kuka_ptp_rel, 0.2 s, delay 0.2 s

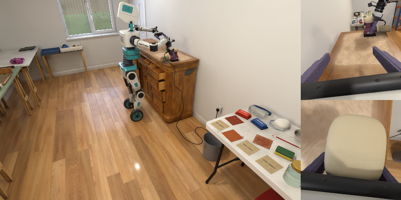R joints 76 73 -72 113 -105 78 39, 496 -355 977, 37 1 -93, 2 -100 0, 98. L joints 103 48 -115 69 -1 61 -93, 595 152 1123, 16 -94 -31, -99 -17 -1, 128. Torso joints 386. Base. Camera -571 -2288 1669, 30 80 -52, 93 -37 -4

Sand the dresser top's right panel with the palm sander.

R: PTP_REL {A1 -0.57, A2 3.19, A3 0.26, A4 3.41, A5 0.43, A6 -0.54, A7 0.49}
R: GRIP(87.8)
L: PTP_REL {A1 0.02, A2 0.04, A3 0.00, A4 0.05, A5 -0.01, A6 -0.01, A7 0.00}
